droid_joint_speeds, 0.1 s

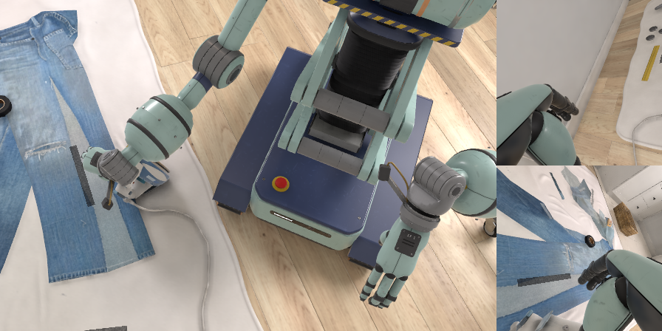R joints 25 13 12 54 -32 -89 73, 446 -498 254, -34 6 -94, -6 -100 -4, 88, tips 15 -5 124, 21 98 126, 4 98 125, -12 99 122. L joints 31 32 -42 119 19 -91 49, 512 150 495, 0 0 -100, -100 0 0, 96, tips 15 12 123, 21 -106 124, 4 -106 125, -13 -107 122. Torso joints 38. Camera 886 -38 1347, -49 -12 -87, -38 92 9

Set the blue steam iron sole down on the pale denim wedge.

[0.00, 0.00, 0.00, 0.00, 0.00, 0.00, 0.00, 0.09, 0.000, 0.000, 0.000, 0.000, 0.000, 0.000, 0.000, 0.000, 0.000, 0.000, 0.000, 0.000, 0.00, 0.00, 0.00, 0.00, 0.00, 0.00, 0.00, 0.00, 0.000, 0.000, 0.000, 0.000, 0.000, 0.000, 0.000, 0.000, 0.000, 0.000, 0.000, 0.000, 0.000]
